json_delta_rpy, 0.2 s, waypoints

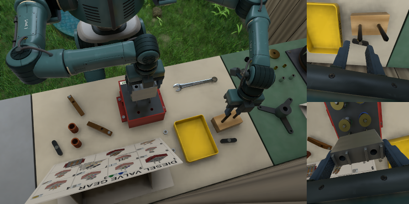R 400 49 217, -2 -1 -100, 2 100 -1, 90. L 546 345 159, 8 -3 -100, 18 98 -1, 32. Base. Camera 754 -57 881, -40 17 -90, 28 96 5

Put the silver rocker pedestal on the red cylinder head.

{"right": {"position": {"x": 0.0, "y": 0.0, "z": -33.0}, "rotation": {"roll": 0.2, "pitch": 0.0, "yaw": 0.0}, "grip": 0.71}, "left": {"position": {"x": 0.0, "y": 0.1, "z": 0.0}}, "base": {"forward": 0.0, "left": 0.1, "turn_left": 0.0}}
